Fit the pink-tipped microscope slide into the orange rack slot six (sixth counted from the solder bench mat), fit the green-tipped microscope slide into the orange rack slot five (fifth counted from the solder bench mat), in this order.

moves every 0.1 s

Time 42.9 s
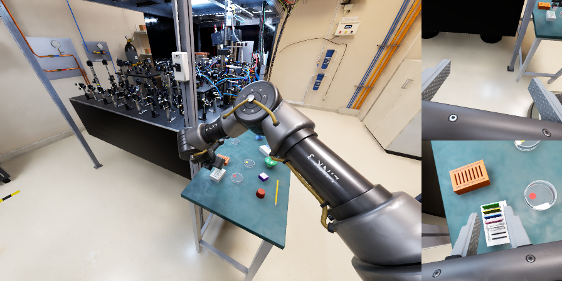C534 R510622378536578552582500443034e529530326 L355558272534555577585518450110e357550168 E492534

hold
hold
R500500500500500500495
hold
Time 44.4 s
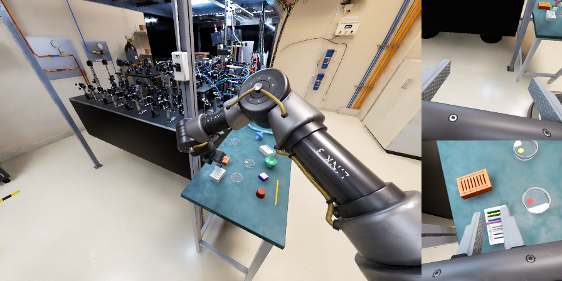C534 R510612378535578552583500444024e530524324 L355558272534555576585518450110e357550168 E492534

R501457501500498500500
R501455503500495500500
R501464507501489500500
R501476511500485500500
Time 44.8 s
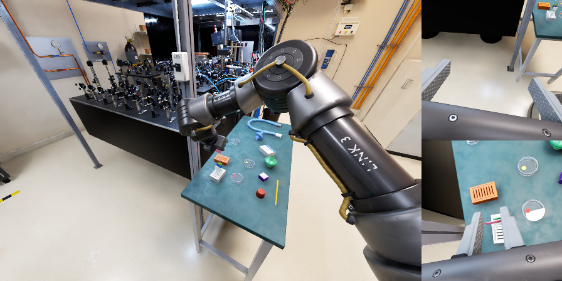C534 R510597379530577556588500452024e535513321 L355558272534555577585518450110e357550168 E492534

R502489513500482500500e525485499
R501496513500481500500
R501499513500480500500e532497506
R501500512500480501500e538505511
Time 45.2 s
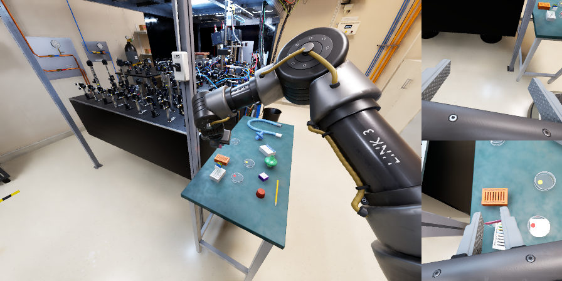C534 R510595384516578561597500476024e546509322 L355558272534555577585518450110e357550168 E492534

R501501513500480501500e541510512
R502502513501480500500e540512511
R502501513501481500500e537510508
R501501512500481501500
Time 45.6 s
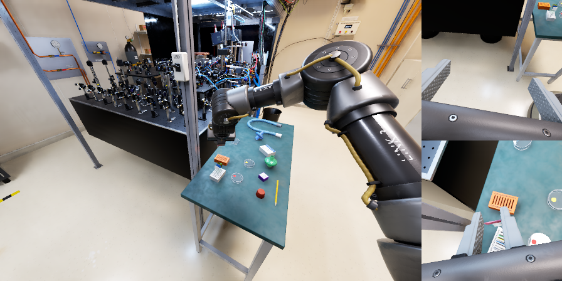C534 R511596389499577564600500502024e560513326 L355558272534555576585518450110e357550168 E492534

R500500512500480501500
R501501512500480500500
R501501513501480500500
R501501512500480500500
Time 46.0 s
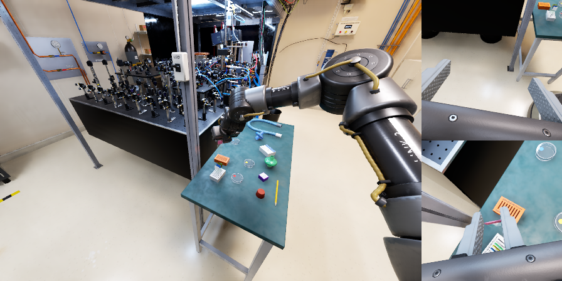C534 R511596394482577561596500528024e572516327 L355558272534555577585518450110e357550168 E492534

R501501512500480501500
R502501512500480501500e529517502
R502501512500481501500e524519503
R502501512500481500500
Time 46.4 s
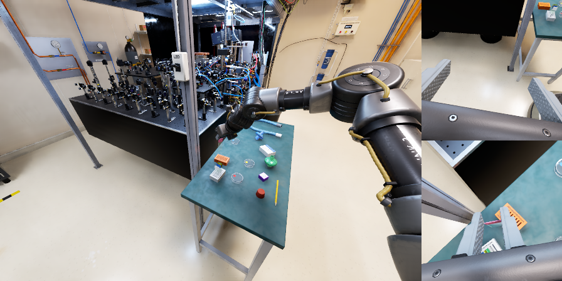C534 R511596399467577554585500552024e582521328 L355558272534555577585518450110e357550168 E492534

R501501511500480500500
R501501511501480500500
R501502511501481500500
R502505511500481500500
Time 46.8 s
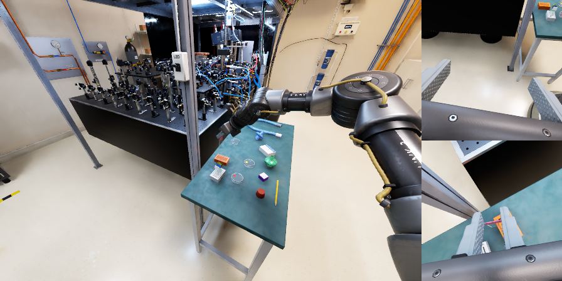C534 R512597403454577544569500573024e586526328 L355558272534555577585518450110e357550168 E492534

R502511512500480500500
R501517511500481501500
R501524508500486500500
R501526505500491500500
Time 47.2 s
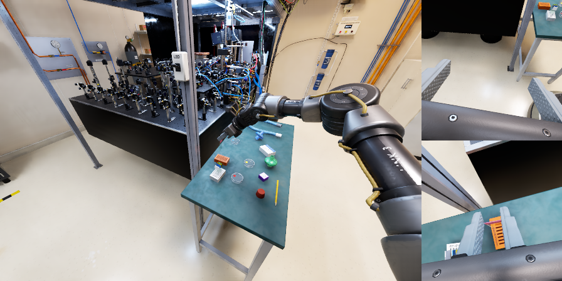C534 R512604407445577532550500586024e584532331 L355558272534555576585518450110e357550168 E492534

R501523503500495500500
R500517501
R500509500
hold
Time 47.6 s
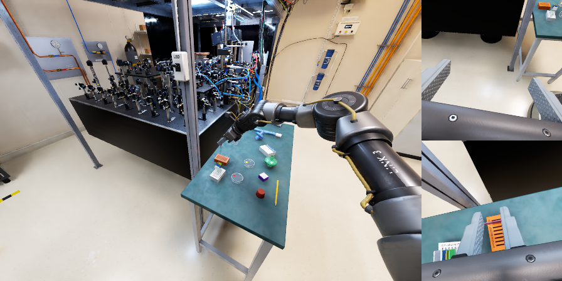C534 R512610407444577530548500588024e582537332 L355558272534555576585518450110e357550168 E492534

R500500500
hold
hold
R500504500
R500508500
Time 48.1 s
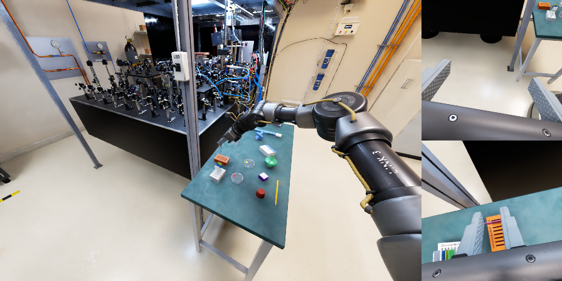C534 R512611408444577530548500588024e582538332 L355558272534555577585518450110e357550168 E492534

R499513500
R499514500
R500513500e503512501
R500509500
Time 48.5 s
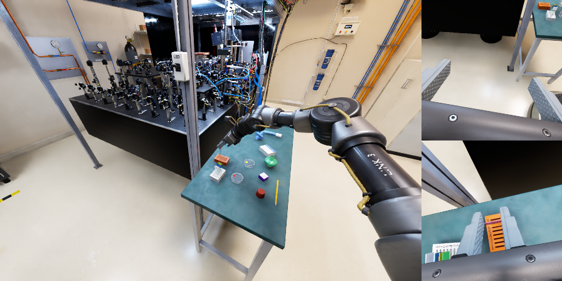C534 R512616408444577530548500588024e582542333 L355558272534555576585518450110e357550168 E492534

R501505500
hold
hold
R500500499
hold
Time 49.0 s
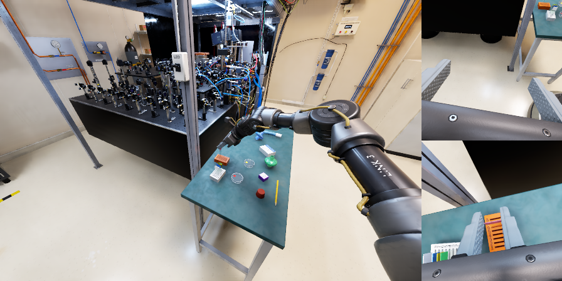C534 R512617407444577530548500588024e583543333 L355558272534555577585518450110e357550168 E492534

R500500500
hold
R500501500
hold
R500502500
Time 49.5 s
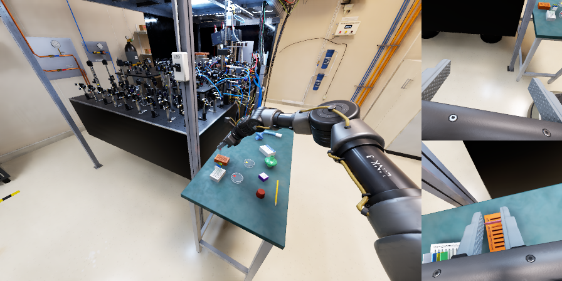C534 R512617407444577530548500588024e583543333 L355558272534555577585518450110e357550168 E492534

R500502500
R500503500
R500504499
R500505500
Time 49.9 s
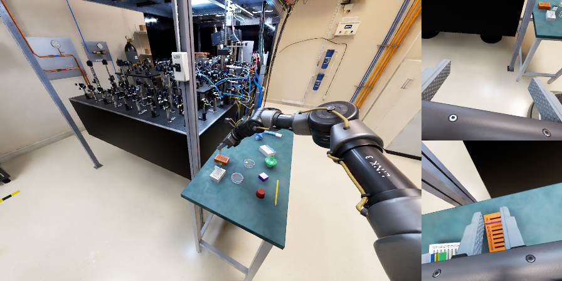C534 R512619407444577530548500588024e582544333 L355558272534555577585518450110e357550168 E492534

R500505500
R500505500
R500505500
R500506500
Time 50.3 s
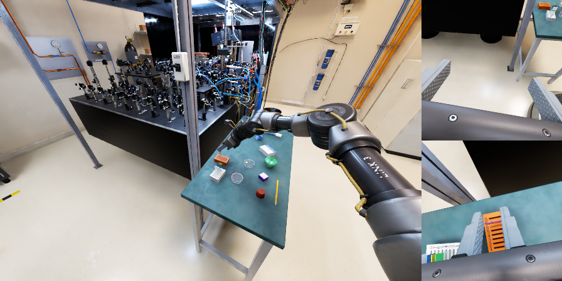C534 R512621408444577531548500588024e582545334 L355558272534555577585518450110e357550168 E492534

R500506500
R500506499
R500504500
hold
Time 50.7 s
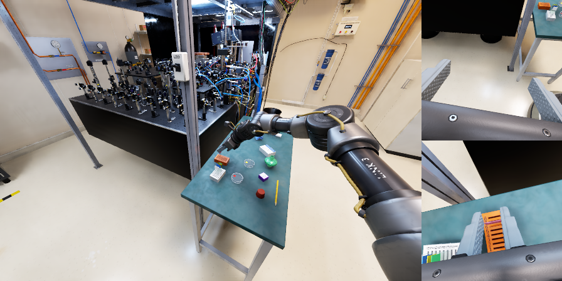C534 R512623408444577531548500588024e582547334 L355558272534555577585518450110e357550168 E492534

hold
hold
R500500500500500500515
R500500500500500500512
hold
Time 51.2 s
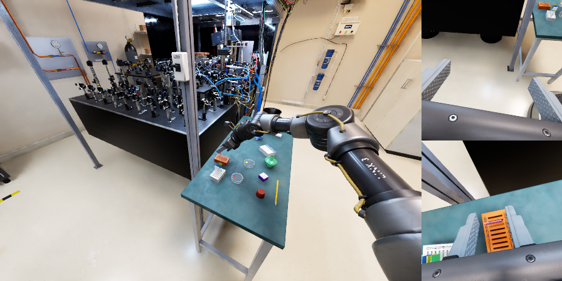C534 R512623408444577531548500588036e582547334 L355558272534555577585518450110e357550168 E492534

hold
R500500499
hold
hold
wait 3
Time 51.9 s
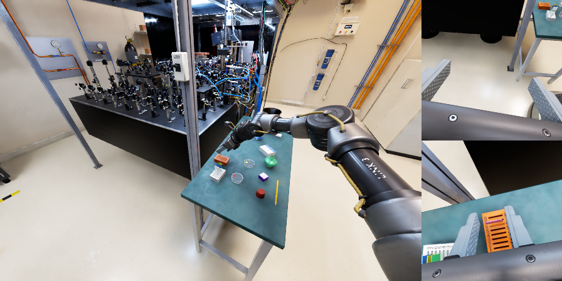C534 R512623407444577531548500588036e582547334 L355558272534555576585518450110e357550168 E492534

R500492500500500500510
R500483500
R500473499500503500500
R500472496500508500500
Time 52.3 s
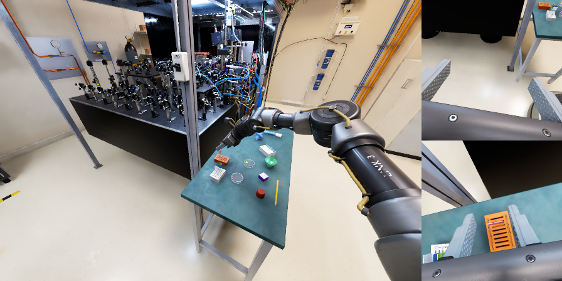C534 R512616407445577532550500587046e583543333 L355558272534555576585518450110e357550168 E492534

R500476493500513500500
R500485490500517500500
R499492489500520500500
R500497489500521500500
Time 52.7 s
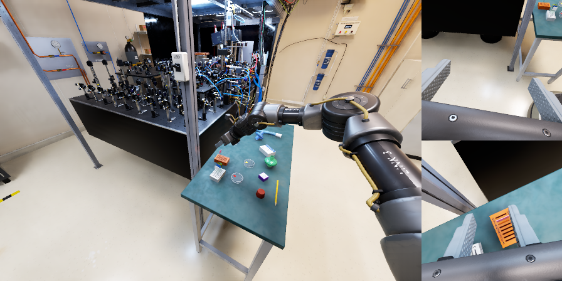C534 R512610403453577544569500573046e587537331 L355558272534555577585518450110e357550168 E492534

R499499489500520500500
R500500489500520500500
R499499489500520500500e487490501
R500500488499521500500
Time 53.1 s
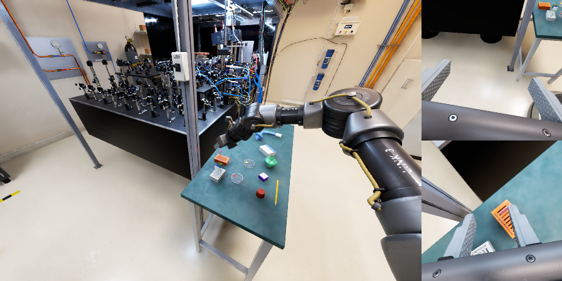C534 R512610399467577555586500551046e585535331 L355558272534555576585518450110e357550168 E492534

R499500488499520500500
R499500488500520499500
R500500489500520499500
R500500489500521499500
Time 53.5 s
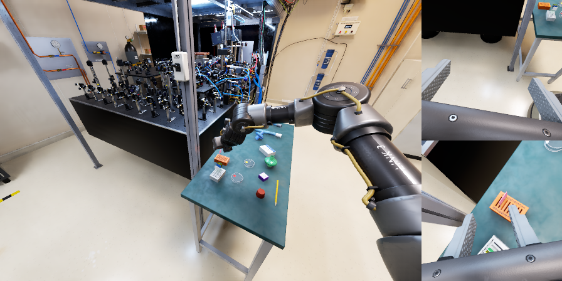C534 R512610395483577561596500526046e578532332 L355558272534555576585518450110e357550168 E492534

R500500489500521500500
R499499488500521500500
R500499488500520500500
R500500488500520499500
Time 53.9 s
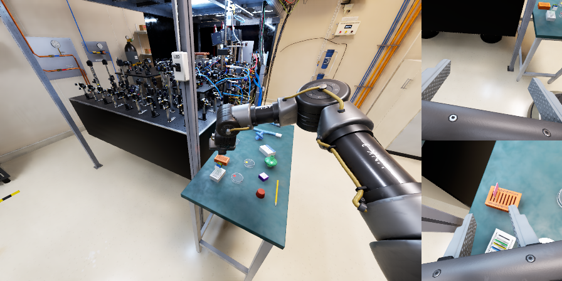C534 R512609390500577564600501499046e566530333 L355558272534555576585518450110e357550168 E492534

R500500488500520499500e462492497
R500500487499521500500e458488494
R500499488499521500500e459487492
R500500487500521500500e460491491
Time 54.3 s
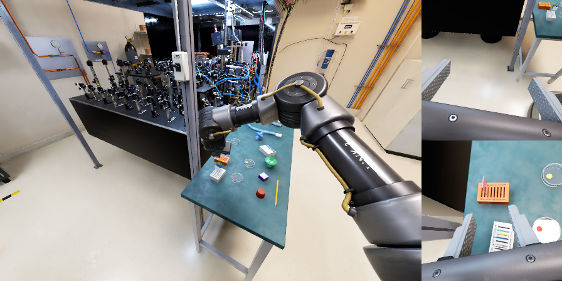C534 R512609385518577561596500472046e552527331 L355558272534555577585518450110e357550168 E492534

R500502488500521499500e460493490
R501504488500520499500e462496490
R502510492499518500500e468501492
R503516495500514500500e474506494
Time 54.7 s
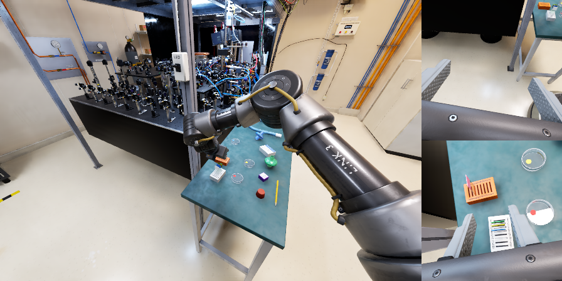C534 R512612382533577554585500448046e538525327 L355558272534555577585518450110e357550168 E492534

R503518499500509500500
R503515501
hold
R501503501500500500500
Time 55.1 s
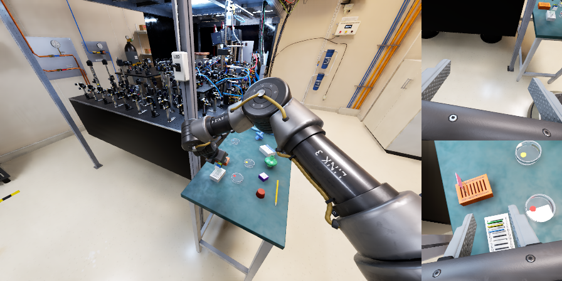C534 R513617382536577553583500444046e533529327 L355558272534555576585518450110e357550168 E492534

hold
hold
hold
R501506500500500500495
R501512501
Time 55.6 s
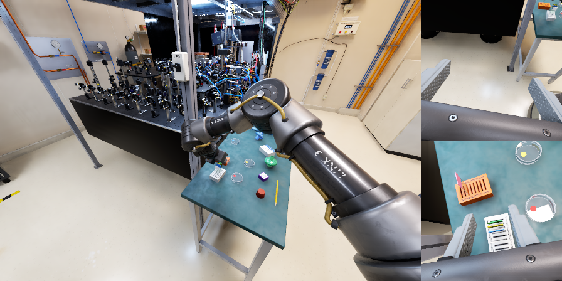C534 R513618382536577552582500443044e533529327 L355558272534555577585518450110e357550168 E492534

R501515501
R500512501499500500495
R500508500
hold
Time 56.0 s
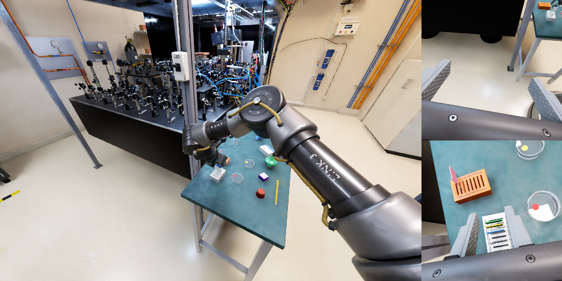C534 R513623382536578552582499443036e533533328 L355558272534555576585518450110e357550168 E492534

hold
hold
R500499500500500500495
hold
R500500500500500500495
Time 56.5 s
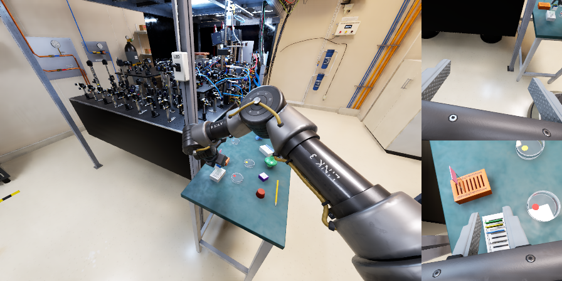C534 R513622382536578552582499443031e533533328 L355558272534555576585518450110e357550168 E492534

hold
R500500500500500500495
hold
R500500500500500500495
hold
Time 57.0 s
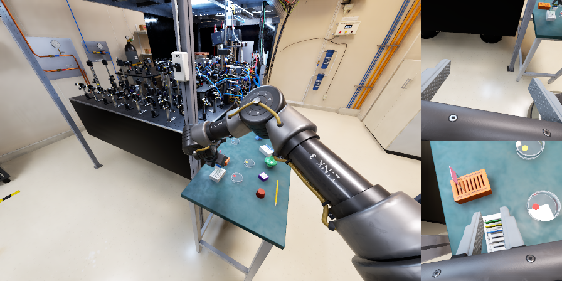C534 R513622382536578552582499443024e533533328 L355558272534555577585518450110e357550168 E492534

hold
hold
R501494500
R501487500
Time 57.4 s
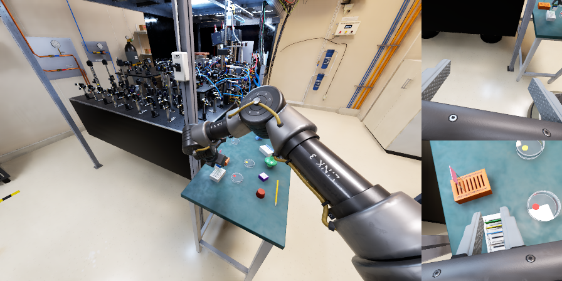C534 R513622382536578552582499443024e533533328 L355558272534555576585518450110e357550168 E492534

R500481500
R500479499
R500471500
R501462500
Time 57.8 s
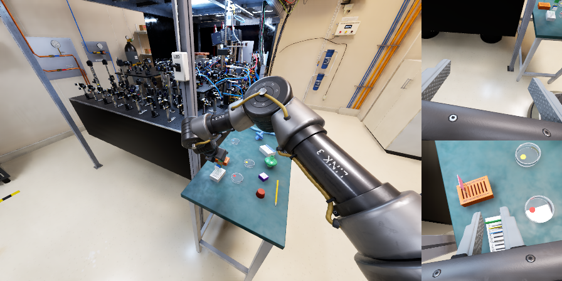C534 R513614382536578552583499444024e534527327 L355558272534555576585518450110e357550168 E492534

R501455502500498500500e506465488
R501456503500494500500e509462486
R500465506500488500500
R500478509500483500500
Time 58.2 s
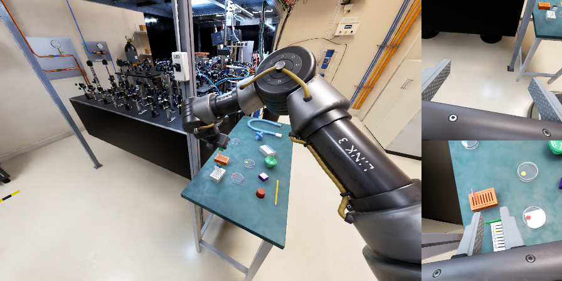C534 R513597383532577555587500450024e538514323 L355558272534555577585518450110e357550168 E492534

R501490511500480500500
R502496511500480501500
R501500511500480501500e534499506
R500500511500480500500e537505508
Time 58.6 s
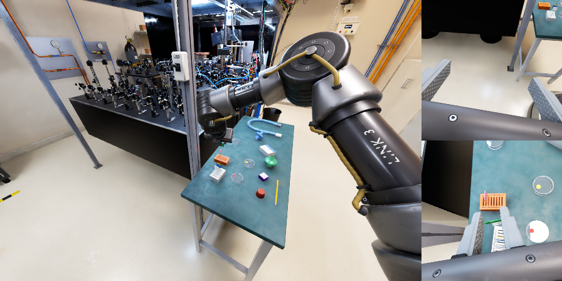C534 R513595387516578561597500475024e550510323 L355558272534555577585518450110e357550168 E492534

R500501511500480500500e539509509
R501501511500480500500e539508507
R502501511500480501500
R501500510500480500500
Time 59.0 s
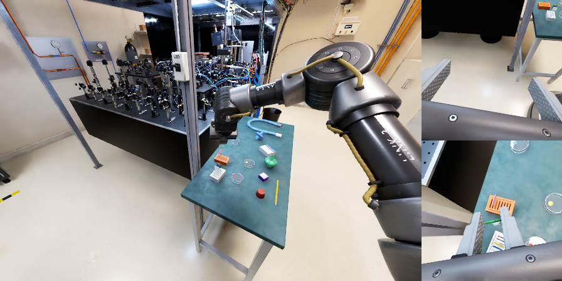C534 R513595392500578563600499501024e564514326 L355558272534555576585518450110e357550168 E492534

R500500509500480500500
R500500510500479500500
R501501510499479501500
R502501510499479501500e531516503
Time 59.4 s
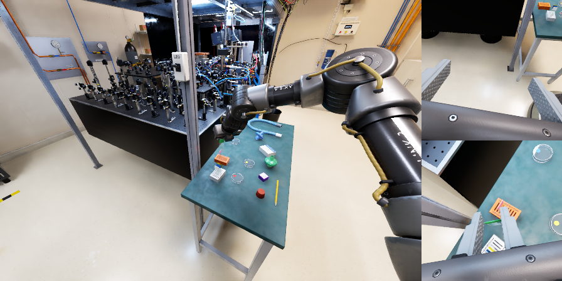C534 R513595396483578560596499529024e575516326 L355558272534555577585518450110e357550168 E492534

R501500510500480500500e529517502
R501500510500480500500e522514501
R500500510500480500500e516510500
R500500510500480501500e513508500
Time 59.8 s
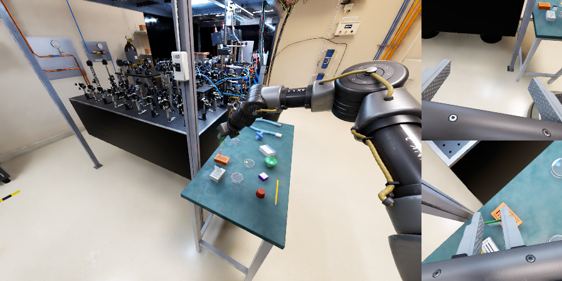C534 R514595399467578553585500553024e584521327 L355557272534555577585518450110e357550168 E492534

R501501509500480500500
R501501509500480500500
R501500509500480500500
R501501510500480501500
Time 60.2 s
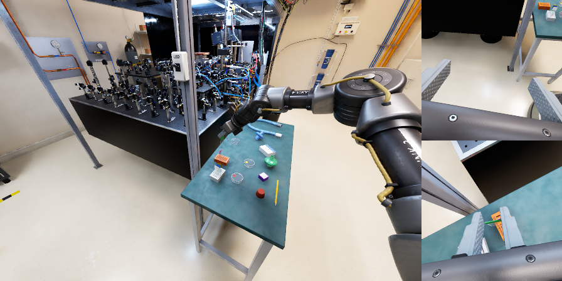C534 R514595403454578542567500574024e586524328 L355558272534555577585518450110e357550168 E492534

R501505509500481500500
R500510507500484500500
R500512505500489500500
R500513502
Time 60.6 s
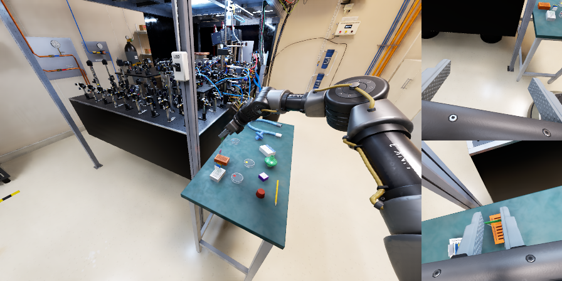C534 R514599406446578531549500587024e584529330 L355558272534555577585518450110e357550168 E492534

R500508501
hold
R500500500500500500500
hold
hold
